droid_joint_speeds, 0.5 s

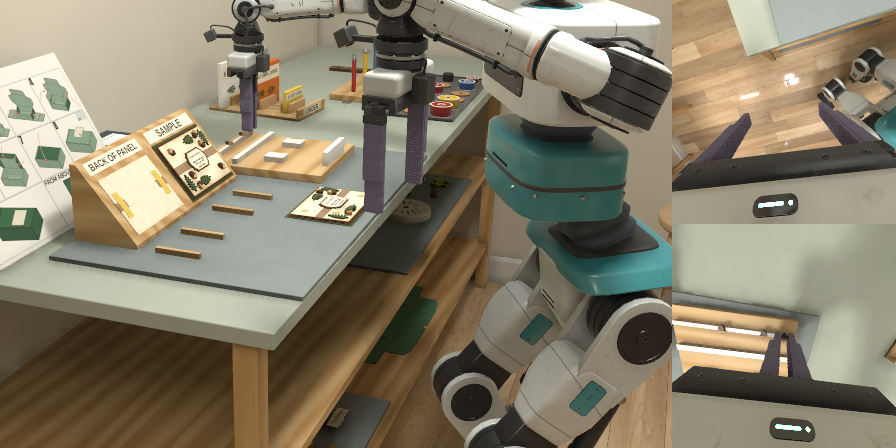R joints 102 53 -117 44 -73 83 15, 536 -558 55, 0 0 -100, -44 -90 0, 12. L joints 120 67 -97 107 -73 106 6, 400 345 206, 0 0 -100, -57 -82 0, 126. Torso joints 286. Base. Camera 671 1548 626, -15 -92 -36, -99 15 2

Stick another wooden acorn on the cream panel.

[0.30, 0.25, 0.00, 0.76, -0.16, 0.10, 0.34, 0.94, 0.00, 0.00, 0.00, 0.00, 0.00, 0.00, 0.00, 0.01, 0.000, 0.000, 0.000, 0.000]
